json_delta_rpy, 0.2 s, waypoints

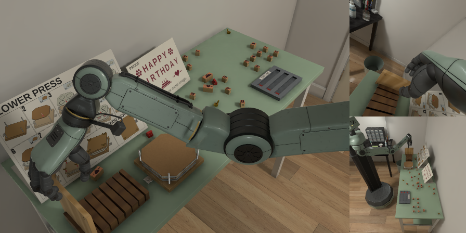R 53 782 205, 0 0 -100, -66 75 0, 49, tips 19 20 149, 27 88 150, 5 88 150, -16 88 146. Base. Camera -359 512 823, 72 4 -69, 5 -100 -1

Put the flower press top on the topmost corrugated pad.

{"arm": {"position": {"x": -8.5, "y": 6.9, "z": 2.7}, "rotation": {"roll": 0.0, "pitch": 0.5, "yaw": 6.5}, "grip": 0.35, "thumb": {"thumb_x": 1.0, "thumb_y": 11.0, "thumb_z": -2.0}, "index": {"index_x": 0.0, "index_y": -7.0, "index_z": -2.0}, "middle": {"middle_x": 0.0, "middle_y": -4.0, "middle_z": -1.0}, "ring": {"ring_x": 0.0, "ring_y": -0.3, "ring_z": 0.0}}}
